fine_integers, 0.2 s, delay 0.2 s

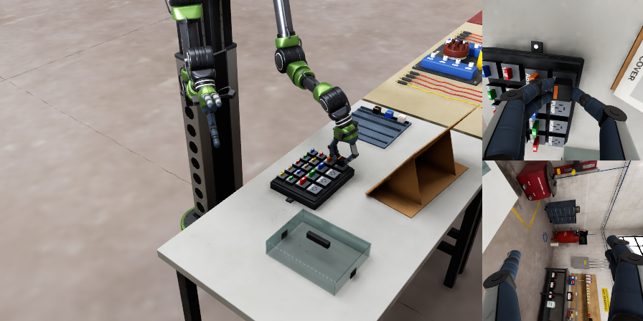R 503 -469 1258, 85 -49 -17, 15 -8 99, 126, tips 0 -75 146, 12 74 147, -12 74 147. L 582 48 909, -5 -1 -100, 99 11 -5, 22, tips 0 19 144, 12 -19 146, -12 -20 146. Base. Camera 1425 -1189 1966, -61 54 -58, 68 73 -4
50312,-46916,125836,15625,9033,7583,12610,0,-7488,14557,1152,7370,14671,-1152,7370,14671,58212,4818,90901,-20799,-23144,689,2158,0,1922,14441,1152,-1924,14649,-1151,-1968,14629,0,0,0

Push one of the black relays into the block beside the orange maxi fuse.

50325,-46911,125844,15630,9047,7569,12610,0,-7483,14560,1151,7360,14675,-1152,7360,14675,57813,4887,88848,-20787,-23134,699,670,0,-485,13345,1151,356,13753,-1152,112,13752,-2,-2,1
